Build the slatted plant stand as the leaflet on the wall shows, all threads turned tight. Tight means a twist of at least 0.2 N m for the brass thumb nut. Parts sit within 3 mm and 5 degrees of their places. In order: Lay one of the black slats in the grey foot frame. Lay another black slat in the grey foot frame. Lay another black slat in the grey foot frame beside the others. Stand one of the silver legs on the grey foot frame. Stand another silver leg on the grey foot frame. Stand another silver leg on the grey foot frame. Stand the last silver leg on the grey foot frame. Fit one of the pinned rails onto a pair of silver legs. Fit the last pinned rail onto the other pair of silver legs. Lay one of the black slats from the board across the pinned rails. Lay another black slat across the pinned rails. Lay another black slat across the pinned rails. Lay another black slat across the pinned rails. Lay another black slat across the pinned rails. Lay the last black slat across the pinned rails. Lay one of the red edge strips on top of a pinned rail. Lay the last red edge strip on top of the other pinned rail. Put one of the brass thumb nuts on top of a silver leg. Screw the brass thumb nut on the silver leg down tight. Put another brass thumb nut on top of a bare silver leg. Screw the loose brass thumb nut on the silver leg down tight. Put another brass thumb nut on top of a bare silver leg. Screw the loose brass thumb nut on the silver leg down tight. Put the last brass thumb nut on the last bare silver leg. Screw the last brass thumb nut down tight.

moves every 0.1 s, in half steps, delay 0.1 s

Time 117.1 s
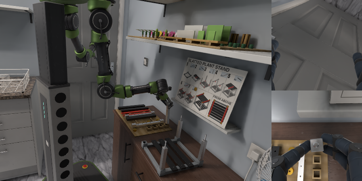C518 R564614533556577530550497414015t500484645i512516646m488516646e456578494 L381585737502588548426533442126t500575645i512426647m488426647e383554638

R446508443492436444500
R449510442484434446500
R450514444474434448500
R454514442467434451500
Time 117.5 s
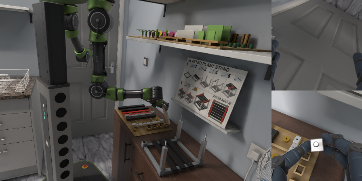C518 R554615523563557553576470442015t500484645i512516646m488516646e446578494 L381585737502588548426533442126t500575645i512426647m488426647e383554638

R456516441458434456500
R457514438450436459500
R459512439446436463500
R459510439441438467500
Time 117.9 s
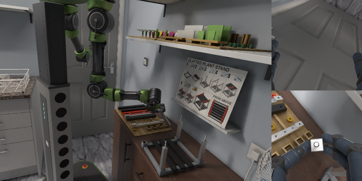C518 R547617515557554562579443478015t500484645i512516646m488516646e445578494 L381585737502588548426533442126t500575645i512426647m488426647e383554638

R464508440436442474500
R464506440431444479500
R465502439429444484500
R465498437427444489500
